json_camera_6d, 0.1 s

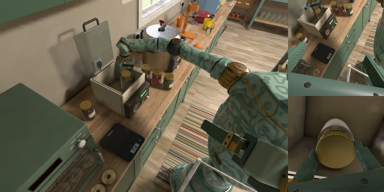R -120 -151 1043, -3 66 75, -100 -8 3, 67. L 175 83 312, -17 -17 97, 88 41 22, 110. Camera 866, 3 -68 -74
{"right": {"position": [-0.120, -0.151, 1.043], "rotation": [-0.084, 0.745, -0.662, -0.996, -0.083, 0.032], "gripper": 0.067}, "left": {"position": [0.175, 0.083, 0.312], "rotation": [0.436, -0.896, -0.085, 0.884, 0.409, 0.225], "gripper": 0.110}}

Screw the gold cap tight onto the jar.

{"right": {"position": [-0.120, -0.148, 1.045], "rotation": [-0.251, 0.721, -0.645, -0.967, -0.207, 0.146], "gripper": 0.057}, "left": {"position": [0.175, 0.083, 0.312], "rotation": [0.436, -0.896, -0.083, 0.884, 0.410, 0.224], "gripper": 0.110}}
